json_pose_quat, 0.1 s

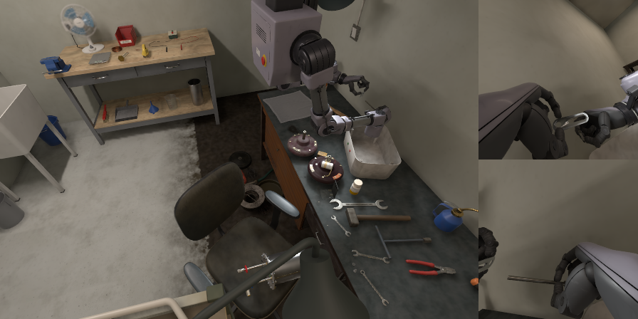R 593 -36 968, 26 86 -43, 92 -9 38, 0, tips 15 37 108, 21 51 110, 5 44 67, -12 42 60, -27 39 55. L 550 50 1043, 33 -75 -58, -54 36 -76, 9, tips 15 -28 108, 22 -59 110, 5 -45 63, -12 -43 56, -28 -40 51. Base. Camera -400 -952 1818, 13 67 -73, 97 -25 -6
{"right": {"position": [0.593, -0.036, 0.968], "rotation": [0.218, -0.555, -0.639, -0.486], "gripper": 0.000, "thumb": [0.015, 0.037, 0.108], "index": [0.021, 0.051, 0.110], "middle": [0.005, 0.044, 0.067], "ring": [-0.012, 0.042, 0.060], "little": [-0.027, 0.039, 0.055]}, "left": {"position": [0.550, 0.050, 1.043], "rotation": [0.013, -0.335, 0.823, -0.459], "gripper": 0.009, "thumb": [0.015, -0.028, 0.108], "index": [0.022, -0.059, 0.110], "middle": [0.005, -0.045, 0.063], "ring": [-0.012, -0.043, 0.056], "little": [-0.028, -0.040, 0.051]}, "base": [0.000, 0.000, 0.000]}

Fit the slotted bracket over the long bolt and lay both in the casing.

{"right": {"position": [0.601, -0.029, 0.966], "rotation": [0.224, -0.550, -0.636, -0.492], "thumb": [0.016, 0.041, 0.106], "index": [0.021, 0.047, 0.107]}, "left": {"position": [0.555, 0.042, 1.036], "rotation": [0.013, -0.336, 0.824, -0.457], "gripper": 0.000, "thumb": [0.017, -0.037, 0.105], "index": [0.021, -0.051, 0.105], "little": [-0.027, -0.039, 0.051]}}
